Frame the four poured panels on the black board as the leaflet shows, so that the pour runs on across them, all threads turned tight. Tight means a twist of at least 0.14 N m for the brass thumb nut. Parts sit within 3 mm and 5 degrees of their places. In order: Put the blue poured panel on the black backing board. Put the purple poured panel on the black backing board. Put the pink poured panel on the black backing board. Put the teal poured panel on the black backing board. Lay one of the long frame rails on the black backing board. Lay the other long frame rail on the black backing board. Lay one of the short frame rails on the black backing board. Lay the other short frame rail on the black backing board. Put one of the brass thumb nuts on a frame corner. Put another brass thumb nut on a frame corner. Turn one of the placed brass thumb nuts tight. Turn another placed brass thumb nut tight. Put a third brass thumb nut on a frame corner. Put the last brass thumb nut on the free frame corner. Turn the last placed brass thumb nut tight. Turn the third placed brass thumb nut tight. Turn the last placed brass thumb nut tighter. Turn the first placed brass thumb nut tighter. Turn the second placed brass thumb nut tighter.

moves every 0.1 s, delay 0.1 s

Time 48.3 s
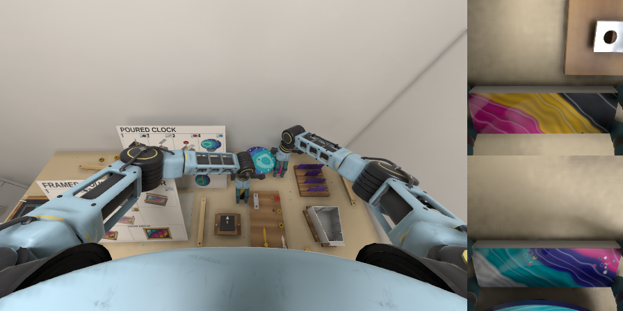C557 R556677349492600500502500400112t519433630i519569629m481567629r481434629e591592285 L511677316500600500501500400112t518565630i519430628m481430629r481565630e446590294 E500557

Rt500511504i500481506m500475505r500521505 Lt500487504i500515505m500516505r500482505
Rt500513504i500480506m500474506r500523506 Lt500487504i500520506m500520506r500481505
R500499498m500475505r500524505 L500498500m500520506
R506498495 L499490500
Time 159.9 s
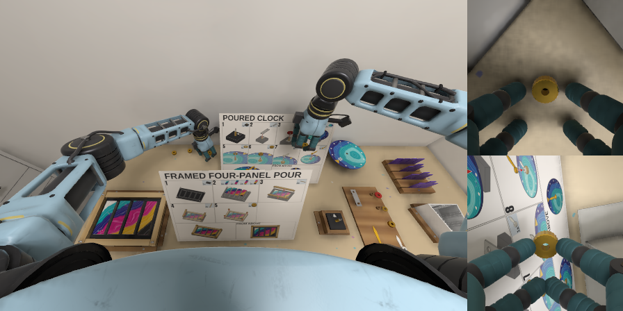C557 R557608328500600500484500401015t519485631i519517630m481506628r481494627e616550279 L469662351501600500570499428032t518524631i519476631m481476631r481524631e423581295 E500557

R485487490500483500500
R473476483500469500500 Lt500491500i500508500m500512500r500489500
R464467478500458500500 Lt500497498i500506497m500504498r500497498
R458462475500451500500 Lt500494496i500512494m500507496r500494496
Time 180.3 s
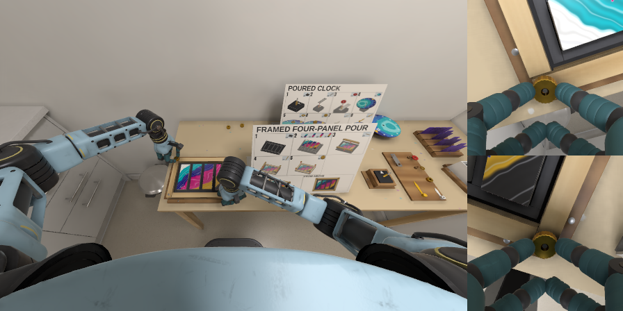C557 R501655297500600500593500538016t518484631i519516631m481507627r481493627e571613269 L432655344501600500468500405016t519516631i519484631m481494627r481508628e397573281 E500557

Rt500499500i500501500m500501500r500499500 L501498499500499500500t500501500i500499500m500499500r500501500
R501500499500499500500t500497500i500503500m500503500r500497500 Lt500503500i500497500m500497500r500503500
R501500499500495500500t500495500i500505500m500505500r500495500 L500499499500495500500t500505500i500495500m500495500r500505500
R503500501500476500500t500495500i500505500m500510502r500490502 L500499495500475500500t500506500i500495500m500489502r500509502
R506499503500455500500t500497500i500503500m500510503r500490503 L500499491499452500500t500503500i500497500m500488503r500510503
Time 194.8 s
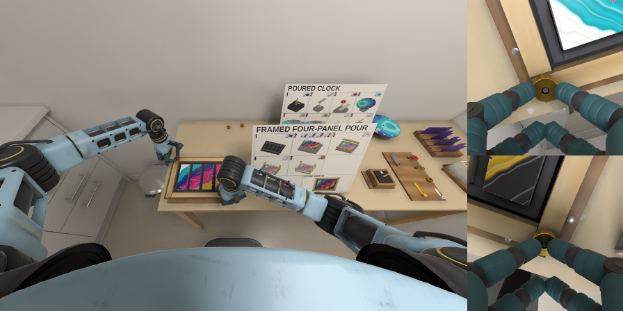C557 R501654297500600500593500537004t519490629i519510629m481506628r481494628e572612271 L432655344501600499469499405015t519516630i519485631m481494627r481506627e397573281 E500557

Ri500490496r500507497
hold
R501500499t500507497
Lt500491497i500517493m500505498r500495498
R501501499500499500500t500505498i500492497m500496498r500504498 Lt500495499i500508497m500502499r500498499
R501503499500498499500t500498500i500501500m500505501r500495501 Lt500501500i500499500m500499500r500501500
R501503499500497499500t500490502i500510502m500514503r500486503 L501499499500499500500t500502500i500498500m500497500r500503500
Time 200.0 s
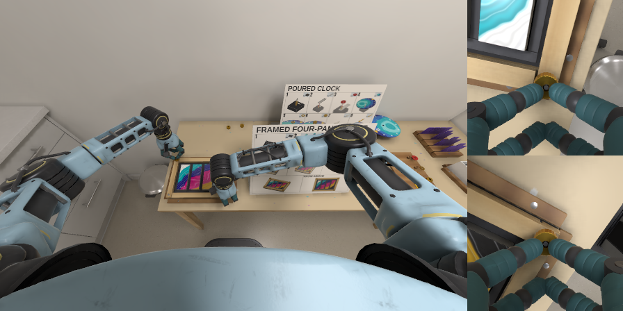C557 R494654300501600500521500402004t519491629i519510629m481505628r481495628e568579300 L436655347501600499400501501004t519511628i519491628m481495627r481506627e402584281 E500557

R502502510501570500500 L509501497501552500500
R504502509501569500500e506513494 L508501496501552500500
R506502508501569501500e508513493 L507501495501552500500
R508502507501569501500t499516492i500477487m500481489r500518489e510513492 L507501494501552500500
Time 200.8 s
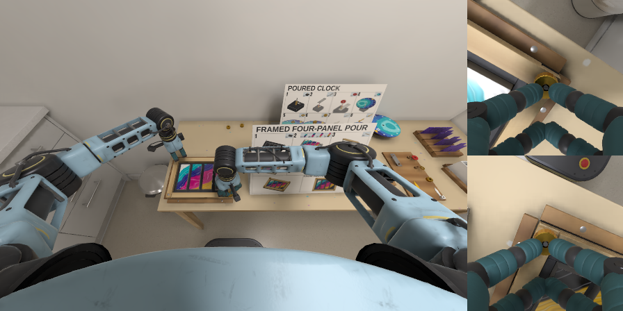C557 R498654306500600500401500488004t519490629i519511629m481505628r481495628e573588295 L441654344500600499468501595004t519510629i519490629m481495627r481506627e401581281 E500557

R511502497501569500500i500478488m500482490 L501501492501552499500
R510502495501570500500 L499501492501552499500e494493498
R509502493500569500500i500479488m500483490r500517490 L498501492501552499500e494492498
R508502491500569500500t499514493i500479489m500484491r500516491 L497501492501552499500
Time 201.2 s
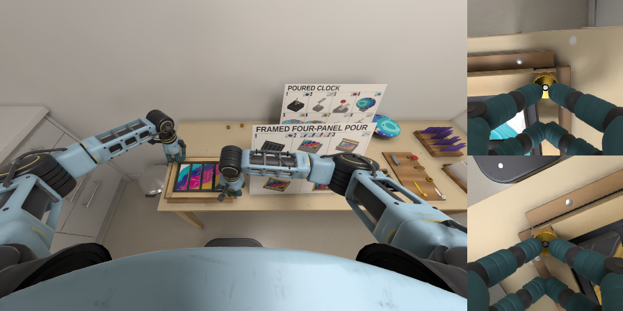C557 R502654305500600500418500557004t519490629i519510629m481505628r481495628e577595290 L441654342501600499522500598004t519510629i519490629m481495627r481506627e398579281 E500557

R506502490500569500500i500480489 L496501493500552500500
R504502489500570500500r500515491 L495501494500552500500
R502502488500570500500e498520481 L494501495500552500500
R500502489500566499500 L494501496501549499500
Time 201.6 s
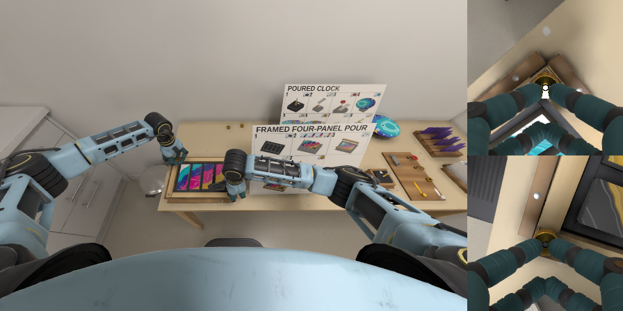C557 R504655302500600500486500599004t518490629i519511629m481505628r481495628e578602283 L439655339500600499574500567004t519510629i519490629m481495627r481506627e397577280 E500557

R499502492500546499500 L495501498500534499500
R500502496500524499500 L498501499500518499500
hold
hold
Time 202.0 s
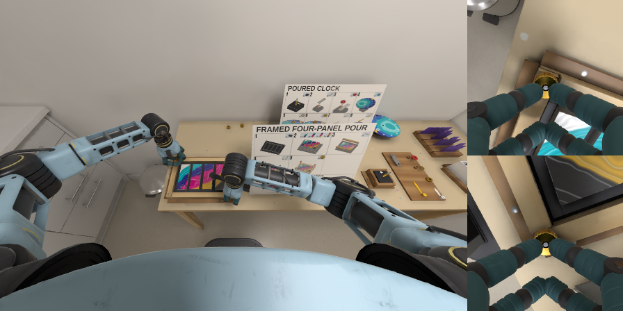C557 R503654300500600500536500593004t518490629i519511629m481505628r481495628e577605280 L438654338501600499594500535004t519510629i519490629m481495627r481506627e396577279 E500557

hold
R501502499500506500500 L499501500500512500500
R500502498500511500500 L497501500501523500500
R500502497500515500500 L496501500501531500500
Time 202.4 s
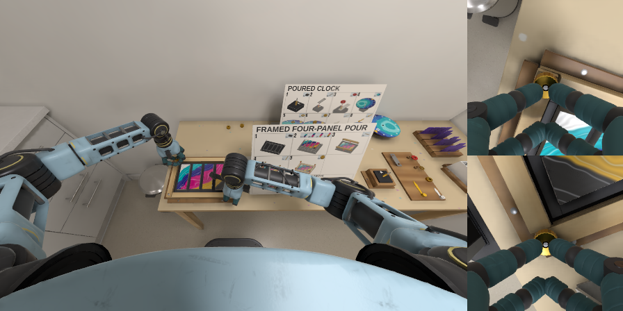C557 R503654300500600500542500591004t518490629i519511629m481505628r481495628e577606280 L437654338500600499597500524004t519510629i519490629m481495627r481506627e395576279 E500557

R500502497500517499500 L495501500500533500500
R499502497500517499500 L495501501500534500500
R500502497500516500500 L496501501500533499500
R500502498500511500500 L497501501500523499500
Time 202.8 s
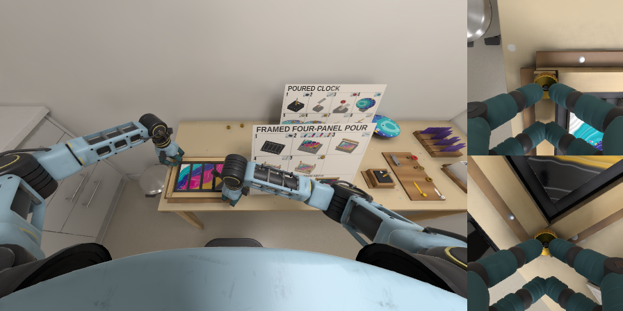C557 R503654299500600500557500582004t518491629i519511629m481505628r481495628e576608277 L436654338500600499599500490004t519510629i519491629m481495627r481506627e394575278 E500557

hold
L501501500500504500500
hold
hold
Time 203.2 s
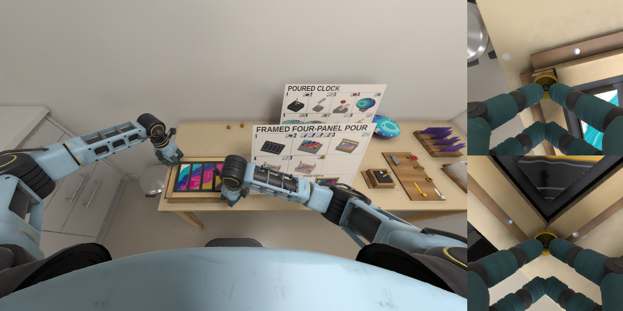C557 R503654299500600501562499578004t518490629i519511629m481505628r481495628e575608277 L435654338501600499597499475004t519510629i519491629m481495627r481506627e394575278 E500557

R500502498499513500500
R499502497499524500500
R499502497500523500500
hold
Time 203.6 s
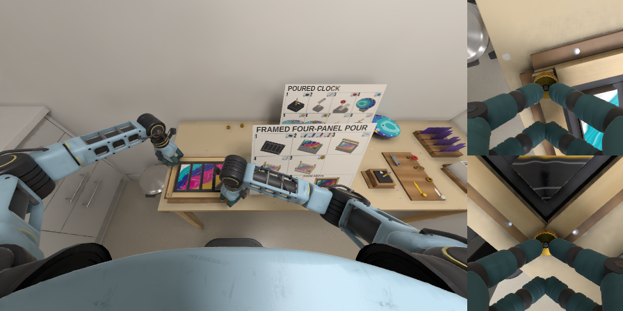C557 R502654298500600500574500567004t518490629i519511629m481505628r481495628e574610274 L435654338501600499597499475004t519510629i519491629m481495627r481506627e394575278 E500557

hold
R501502499
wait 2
R501500500500500500500 L501499500500500500500
hold
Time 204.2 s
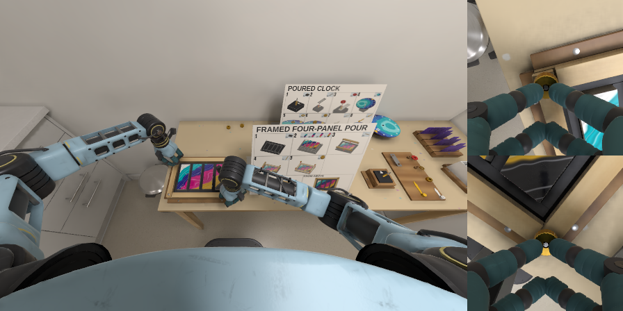C557 R502654298500600501578500562004t518490629i519511629m481505628r481495628e574610274 L435654338501600499597499475004t519510629i519491629m481495627r481506627e394575278 E500557

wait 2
R501500499 L501499499
hold
Lr500482489
Rm500485491r500514491 Lt500485492i500523486m500518488r500482488
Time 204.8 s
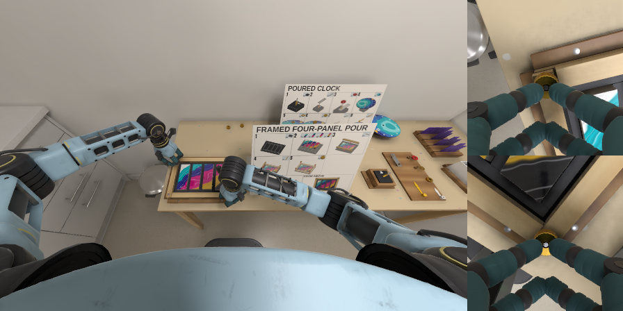C557 R502654297500600501578500562004t518490629i519511629m481505628r481494627e574610274 L435654338501600499597499475004t519511629i519491629m481495627r481505627e394575278 E500557

Lt500486493i500522487m500517489r500483489
R501501499t500506497i500488494m500495496r500505496 L501500500500501500500t500493496i500513493m500507495r500493495
R501502499499501500500t500494501i500503500m500511502r500490502 L502501500t500505500i500497499m500490501r500510501
Rt500486502i500512502m500521504r500480504 Lt500513502i500486502m500479504r500520504
Rt500485502i500515502r500481504 L502501500t500514503i500483503m500479505r500520505
Rt501486502i500516503 Li500483503m500486503r500513503
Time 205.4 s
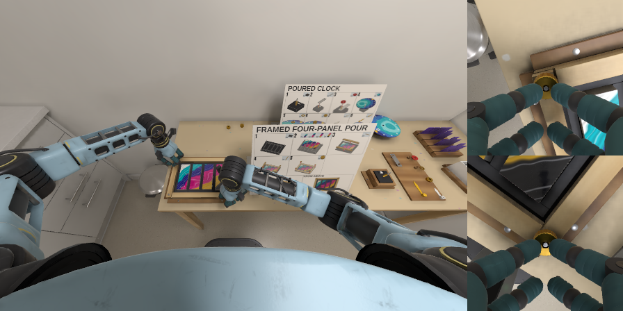C557 R502655298500600500579500562014t518482631i519513629m481518630r481482630e574610274 L435655338501600499597499474017t519519630i519486629m481483629r481517629e394575278 E500557

R501499500t500496500i500514501m500505500r500495500 L501498500t500503500i500492501m500495501
R501489499i500503500 L501487499i500499500r500501500
R502477500t500502500i500499500 L505475500501496500500
R507461503500498500500i500497500m500499500r500501500e504487517 L518464504500484500500
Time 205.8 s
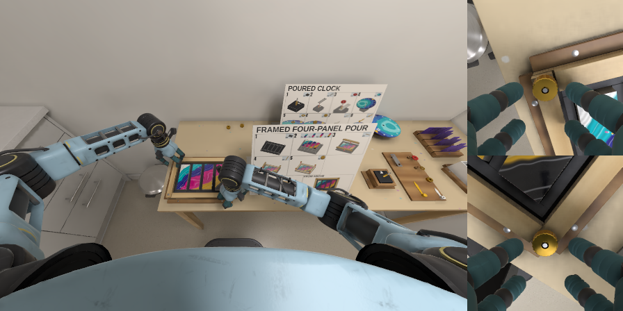C557 R502653297500600500579500561036t518475631i519527631m481526631r481475631e574610274 L435653338501600499597499474033t519524631i519475631m481474631r481526631e394574277 E500557

R514448507500497500500e512474530 L532459508500471500500m500501500r500499500
R521440513500495500500e521459541 L541463511499465500500
R526436515500495499500i500499500m500499500e527447544 L541471511499465501500
R529435516499494499500e529437541 L532479509500472501500m500501500r500499500
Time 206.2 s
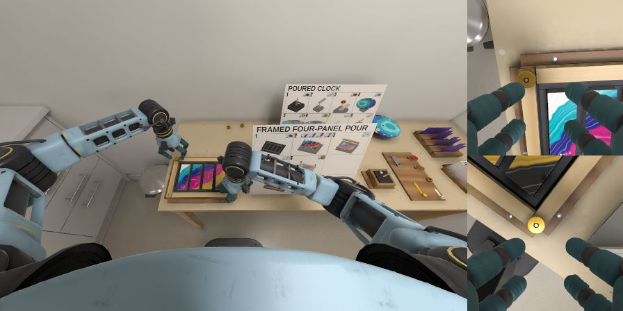C557 R507635301499600501576500565032t519476631i519525631m481525631r481475631e580598286 L445640341501600500600499506033t519524631i519476631m481475631r481525631e399572283 E500557

R529434516499494499500e531430535 L521486505500481500500
R529433516499494499500e531425527 L511492502500490500500
R528433516499494500500e529424518
R528435515499494500500e526425509
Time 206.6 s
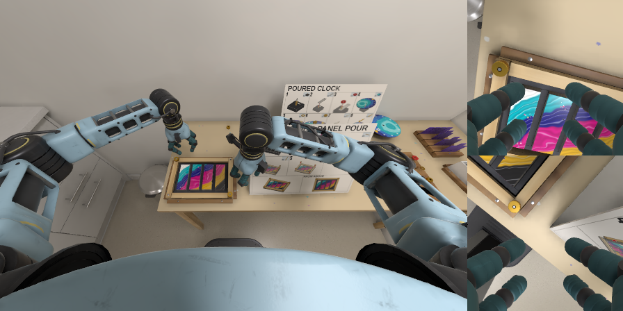C557 R516613306500600501572499570032t519476631i519524631m481524631r481476631e590574296 L452635343501600499596500528033t519524631i519476631m481476631r481524631e402572286 E500557

R526439515499495500500e524432501
R522447513499496500500e518442497
R518456510499497500500e515453493
R513469507499497500500e508465494
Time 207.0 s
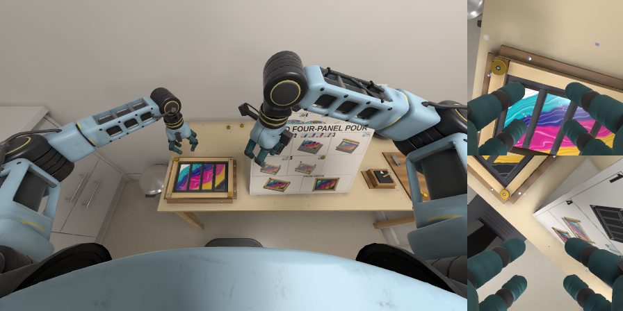C557 R524593312500600500567500574032t519476631i519524631m481524631r481476631e598553295 L452635343501600499596500529033t519524631i519476631m481476631r481524631e402572286 E500557

R509479504e506478495
R505489502
hold
hold
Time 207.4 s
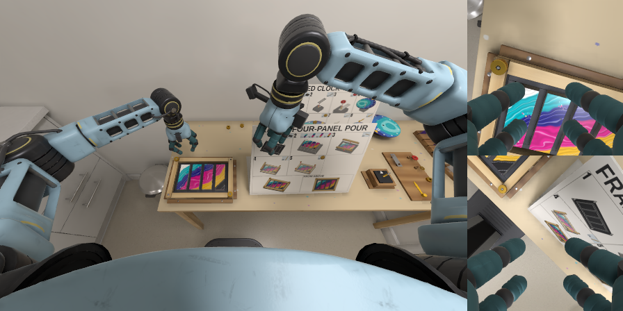C557 R527586313500600500566500576032t519476631i519524631m481524631r481476631e600547294 L452636343501600499596500529033t519524631i519476631m481476631r481524631e402572286 E500557

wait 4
L500500498
hold
hold
L500499499
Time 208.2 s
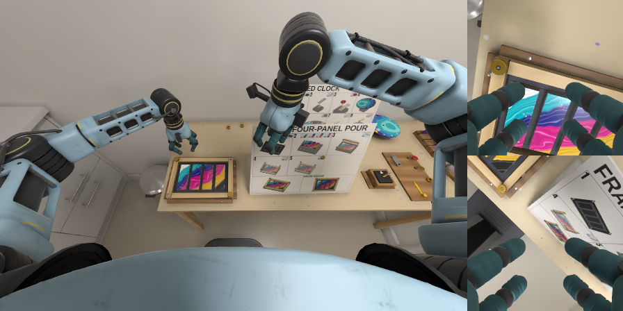C557 R527586314500600500566500575032t519476631i519524631m481524631r481476631e599547294 L452636343501600499596500529033t519524631i519476631m481476631r481524631e402572286 E500557

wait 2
B502497500
B509490500
R501500499 B517481500
B526471500
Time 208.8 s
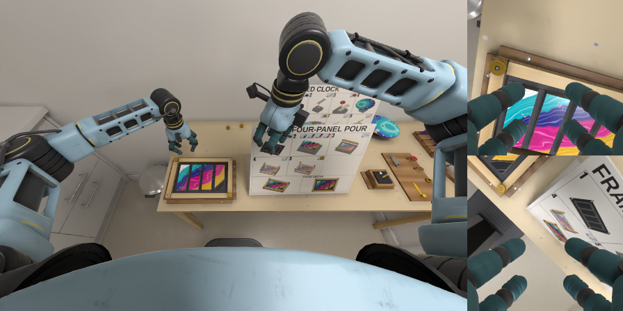C557 R528586314501600500566500576032t519476631i519524631m481524631r481476631e601547296 L453636344501600500596499529033t519524631i519476631m481476631r481524631e403572288 E500557

B533463500
B538457501
B541453501
B542451500
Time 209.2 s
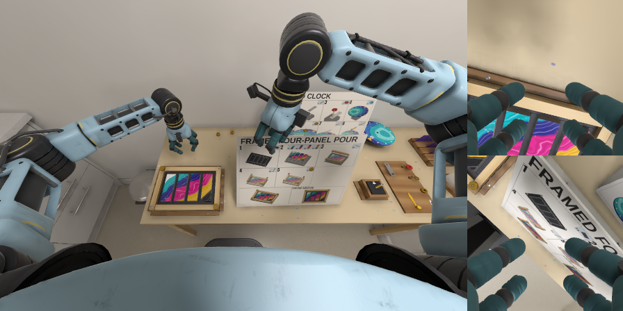C557 R528586314500600499566500575032t519476631i519524631m481524631r481476631e602547296 L452636343500600499596500529033t519524631i519476631m481476631r481524631e404572289 E500557

B542452500
B540455500
B536460501
B529467500
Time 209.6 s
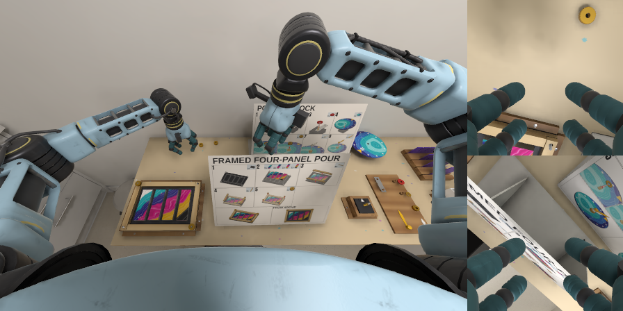C557 R527586313500600500566500575032t519476631i519524631m481524631r481476631e598547293 L452636343500600499596500529033t519524631i519476631m481476631r481524631e401572285 E500557

B522475500
B514484500
hold
hold
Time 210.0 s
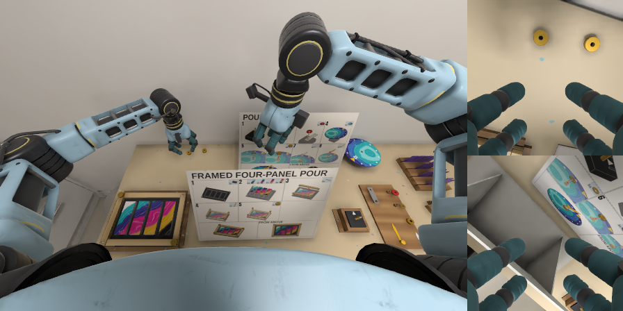C558 R527586313500600500566501575032t519476631i519524631m481524631r481476631e598547293 L452636342500600499596500529033t519524631i519476631m481476631r481524631e400572285 E500557

L498500498500499500500 B500500500
L503501501500493500500
L509504506500486500500
L517507512500474500500
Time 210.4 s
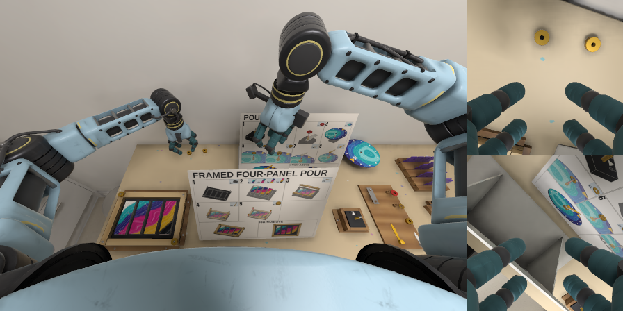C557 R527586313500600500566500576032t519476631i519524631m481524631r481476631e600547295 L453636344501600499594500533033t519524631i519476631m481476631r481524631e403573287 E500557

L523510516500464500500
L531514521500458501500
L537518524500459501500
L534522522501466501500
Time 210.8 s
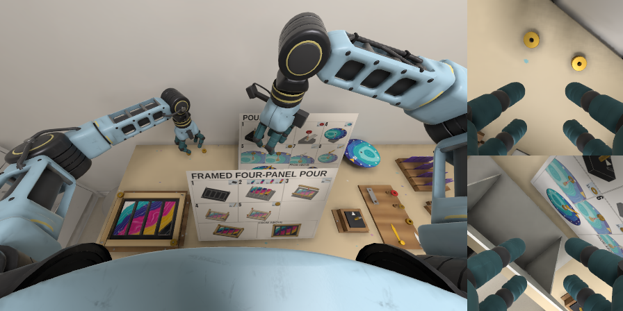C557 R527586313500600500566500575032t519476631i519524631m481524631r481476631e599547294 L461640350501600498573501569033t519524631i519476631m481476631r481524631e414576293 E500557

L527524517501475500500
L516521509501486500500
L507516503501493500500
L502509500
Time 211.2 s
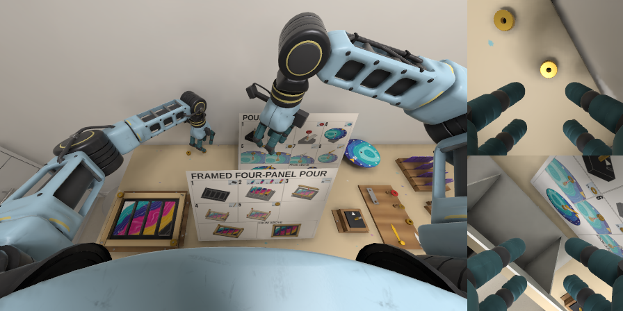C557 R527586313500600500566500575032t519476631i519524631m481524631r481476631e599547294 L469648355500600498551501586032t519523631i519476631m481476631r481524631e423579296 E500557

Lt499501500
hold
hold
L499500500t500501501
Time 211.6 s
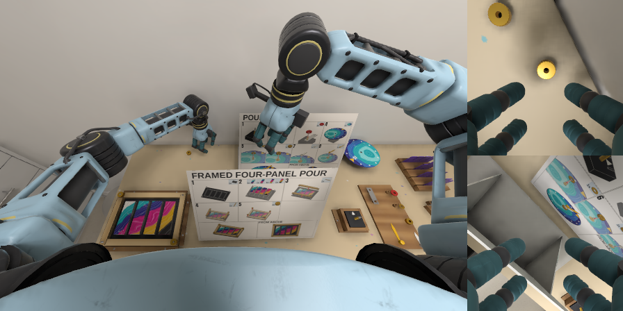C557 R527586314500600500566500575032t519476631i519524631m481524631r481476631e599547294 L470649356501600500549500587032t518523631i519476631m481476631r481524631e424580296 E500557

L499502500
L499511501
L498520501t500501500
L499527501
L499529501
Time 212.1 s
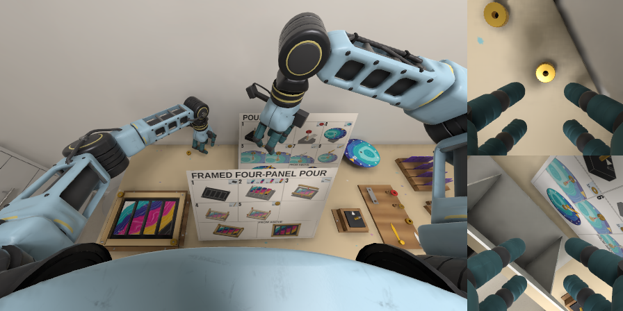C557 R527586314500600500566500575032t519476631i519524631m481524631r481476631e599547295 L470654356500600499550500587032t518523632i519476631m481476631r481524631e426582296 E500557

L499525501t500502500
L499518500
L499510501t501503499
hold
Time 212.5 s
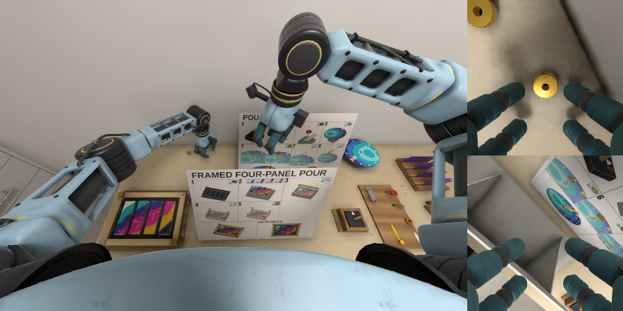C557 R527586314500600500566500575032t519476631i519524631m481524631r481476631e599547295 L470662356500600500550500587032t518523631i519476631m481476631r481524631e428584296 E500557

hold
hold
Lt500504500
L499500501t499497501i500506500m500506500r500494500
Lt499490501i500512500m500512500r500488500
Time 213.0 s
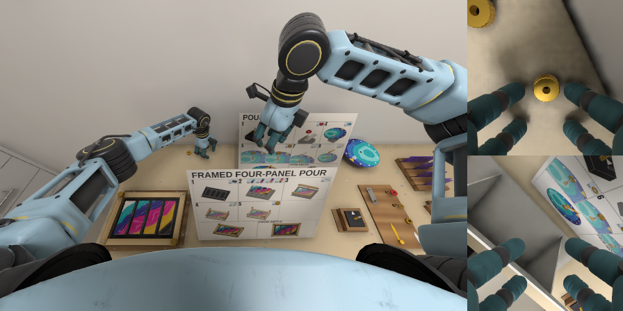C557 R527586314500600500566500575032t519476631i519524631m481524631r481476631e599547295 L470662356501600500550499587030t519523631i519477631m481477631r481523631e428584296 E500557

L499500500t500489500i500512500m500512500r500488500
L500500498t500498499i500503499m500504499r500497499
L499501495t500495498i500508497m500508497r500493497
L499500495t500491496i500514494m500512494r500489495
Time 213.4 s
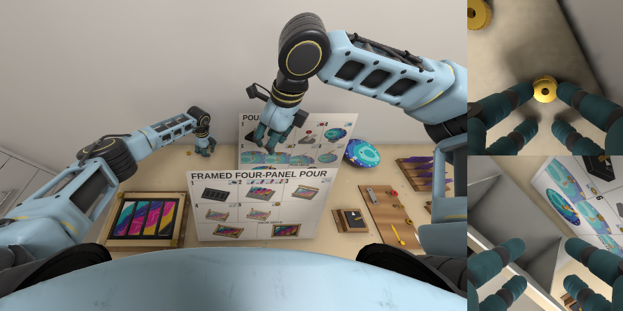C557 R527586313500600500566500575032t519476631i519524631m481524631r481476631e599547294 L469662356500600499550500587017t519517631i519483631m481487630r481513630e428584295 E500557

L499497494t500489496i500516494m500513494r500487495
L499490493t500489496i500516494m500510496r500490496
L499481490500499500500
L497472484500491500500
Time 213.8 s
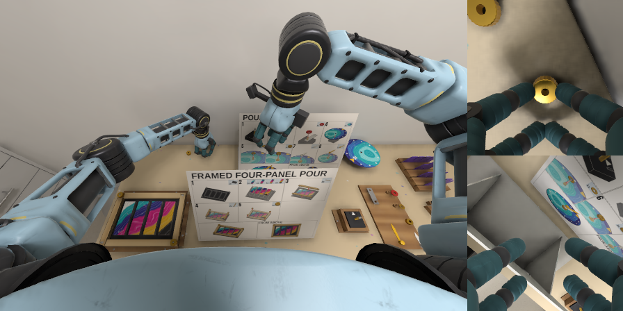C557 R527586313500600500566500575032t519476631i519524631m481524631r481476631e599547294 L469660354500600499549501587015t519515630i519484631m481494628r481506628e425584294 E500557

L493469478500481500500i500517493m500506497
L488476471500466500500
L485487465499454500500
L483496461499446500500
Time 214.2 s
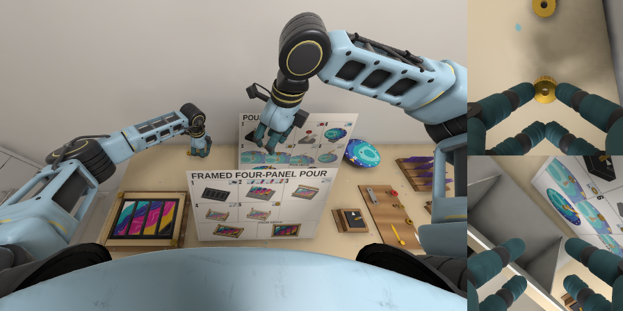C557 R527586313500600500566500575032t519476631i519524631m481524631r481476631e599547294 L466651345500600500517499598015t519515630i519484631m481494628r481506628e414582290 E500557

L482500459499443500500
L482500459499443500500
L482500459498443500500
L482500459498443500500
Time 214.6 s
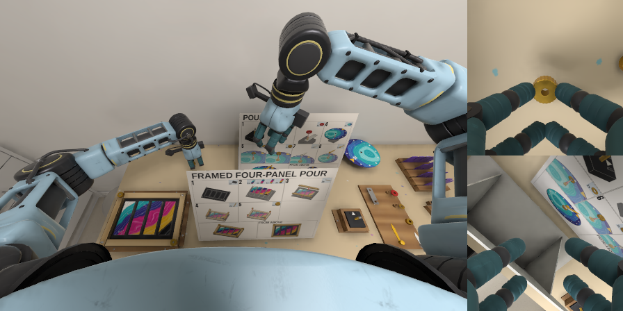C557 R527586313500600500566500575032t519476631i519524631m481524631r481476631e599547294 L460651331501600501452500588015t519515630i519484631m481494628r481506628e403584281 E500557

L482500459499443500500
L482500460499444501500
L483500462499447501500
L486501467499453500500
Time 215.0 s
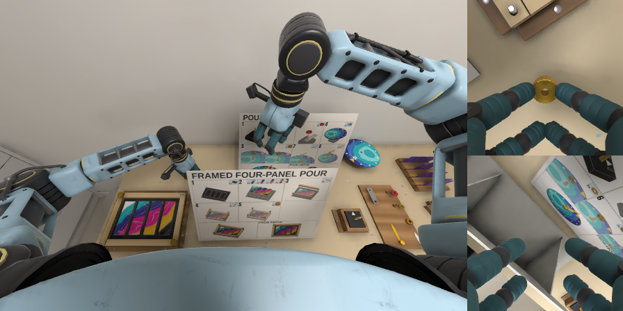C557 R527586313500600500566500575032t519476631i519524631m481524631r481476631e599547294 L454651318500600500408500539015t519515630i519484631m481494628r481506628e394585271 E500557

L488500472499461500500
L491500479499471500500
L494500486499481500500
L497500492499490500500
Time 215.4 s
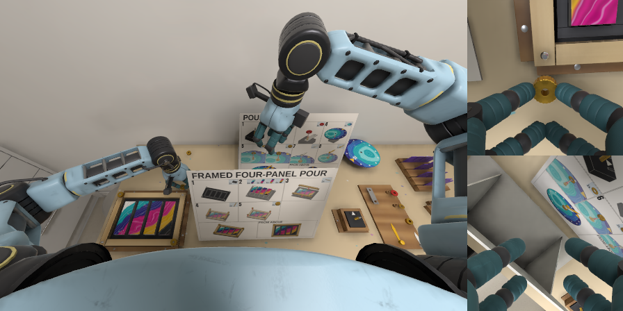C557 R527586314500600500566500575032t519476631i519524631m481524631r481476631e599547294 L451652310500600500400500498015t519515630i519484631m481494628r481506628e390584265 E500557

hold
hold
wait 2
L501500497
L501500494
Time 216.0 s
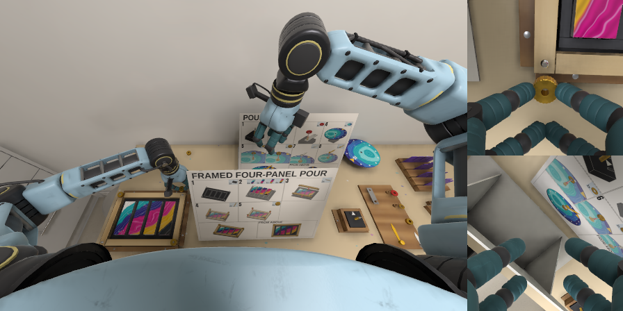C557 R527586314500600500566500575032t519476631i519524631m481524631r481476631e599547294 L450652309500600499400500496015t519515630i519484631m481494628r481506628e390584264 E500557

L501501492
L500501492
L500502492
L500502493
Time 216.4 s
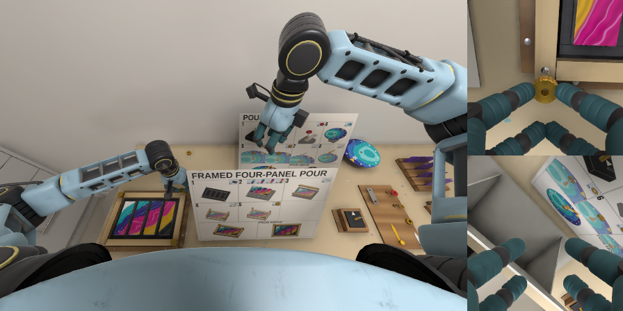C557 R527586314500600500566500575032t519476631i519524631m481524631r481476631e599547294 L451652307500600499400500497015t519515630i519484631m481494628r481506628e389584263 E500557

L500502493
L500503493
L501504495
L501505497
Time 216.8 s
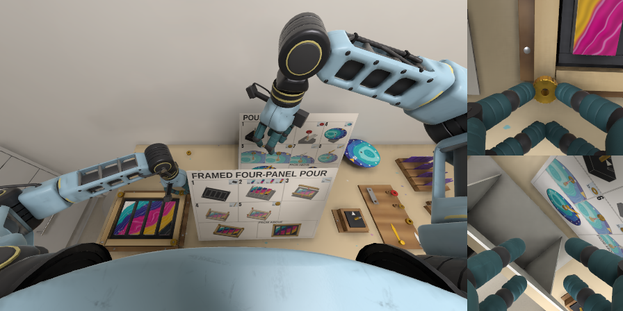C557 R527586314500600500566500575032t519476631i519524631m481524631r481476631e599547294 L450653305500600499400500497015t519515630i519484631m481494628r481506628e389584262 E500557

L501506498
L500504499
L500502499
hold
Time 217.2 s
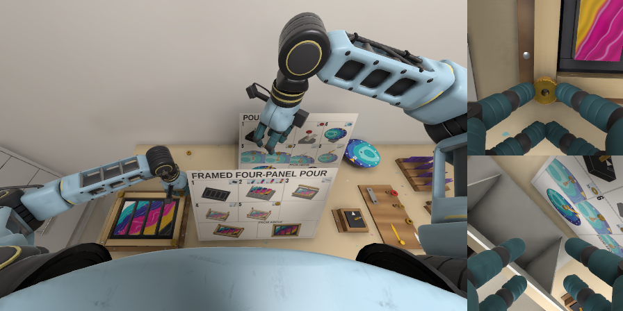C557 R527586314500600500566500575032t519476631i519524631m481524631r481476631e599547294 L451655305500600499400500497015t519515630i519484631m481494628r481506628e389585262 E500557

hold
L504499498500523500500
L508499498500547499500
L510499496500565499500e503496510
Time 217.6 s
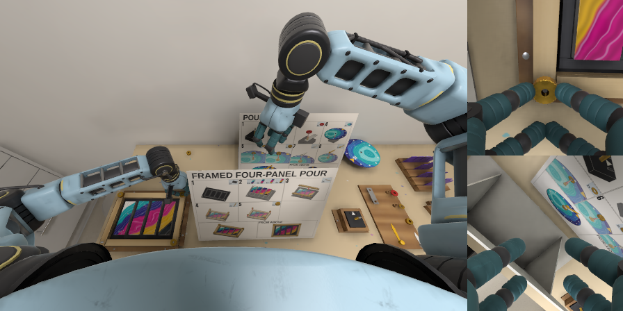C557 R527586314500600500566500575032t519476631i519524631m481524631r481476631e599547294 L451655304500600499401500510015t519515630i519484631m481494628r481506628e389585263 E500557

L510499494501570499500e502494510
L508499492501571500500e501493509
L506499490501571500500
L504499490500571500500
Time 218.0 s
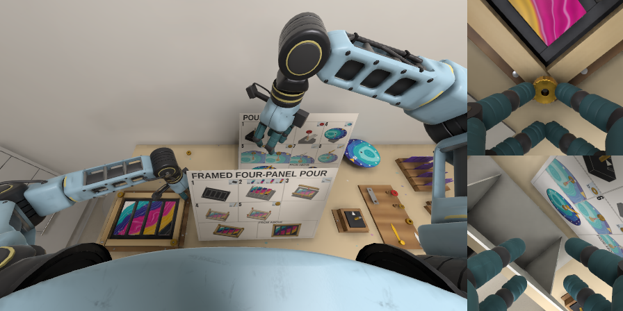C557 R527586314500600500566500575032t519476631i519524631m481524631r481476631e599547294 L455655302500600500450501586015t519515630i519484631m481494628r481506628e390582266 E500557

L502499489500571499500
L500500489500570499500
L498500489500570500500
L496500489500571500500t500491497i501518492
